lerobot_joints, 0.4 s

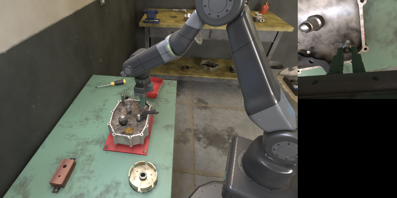R joints 3 45 80 0 55 166, 590 -95 119, 0 0 -100, 18 -98 0, 14. Torso joints 448. Camera 278 477 676, 34 -69 -64, -90 -43 -1
{"j1.pos": 3.2, "j2.pos": 44.6, "j3.pos": 80.3, "j4.pos": 0.0, "j5.pos": 55.2, "j6.pos": 166.2, "grip.pos": 13, "t1.pos": 448.4}

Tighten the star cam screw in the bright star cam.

{"j1.pos": 3.1, "j2.pos": 44.7, "j3.pos": 80.2, "j4.pos": -0.1, "j5.pos": 55.2, "j6.pos": 120.1, "grip.pos": 13, "t1.pos": 448.4}
